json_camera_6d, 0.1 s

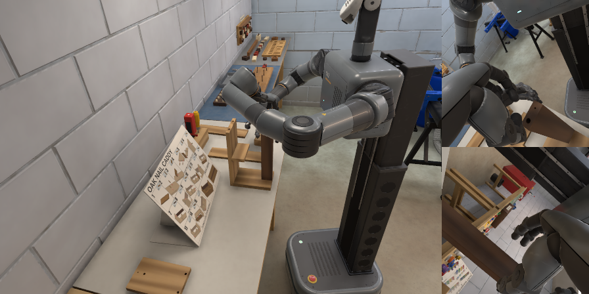R 199 -44 1255, -21 61 -77, 98 16 -13, 67, tips 17 6 124, 27 90 125, 6 89 124, -16 89 121. L 177 -109 1152, 7 82 57, -71 44 -55, 8, tips 17 -29 108, 25 -63 109, 6 -44 75, -13 -40 67. Base. Camera 892, -8 -82 -57
{"right": {"position": [0.199, -0.044, 1.255], "rotation": [-0.044, 0.777, 0.628, 0.977, 0.165, -0.135], "gripper": 0.067, "thumb": [0.017, 0.006, 0.124], "index": [0.027, 0.090, 0.125], "middle": [0.006, 0.089, 0.124], "ring": [-0.016, 0.089, 0.121]}, "left": {"position": [0.177, -0.109, 1.152], "rotation": [0.697, 0.366, -0.617, -0.713, 0.439, -0.546], "gripper": 0.008, "thumb": [0.017, -0.029, 0.108], "index": [0.025, -0.063, 0.109], "middle": [0.006, -0.044, 0.075], "ring": [-0.013, -0.040, 0.067]}, "base": [0.000, 0.000, 0.000]}

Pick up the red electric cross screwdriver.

{"right": {"position": [0.186, -0.061, 1.250], "rotation": [-0.141, 0.757, 0.638, 0.983, 0.183, 0.000], "gripper": 0.066, "thumb": [0.017, 0.004, 0.124], "index": [0.027, 0.089, 0.125], "middle": [0.006, 0.089, 0.125], "ring": [-0.016, 0.089, 0.121]}, "left": {"position": [0.177, -0.109, 1.152], "rotation": [0.697, 0.365, -0.617, -0.713, 0.439, -0.546], "gripper": 0.008, "thumb": [0.017, -0.029, 0.108], "index": [0.025, -0.062, 0.109], "middle": [0.006, -0.044, 0.074], "ring": [-0.013, -0.040, 0.067]}, "base": [0.000, 0.000, 0.000]}
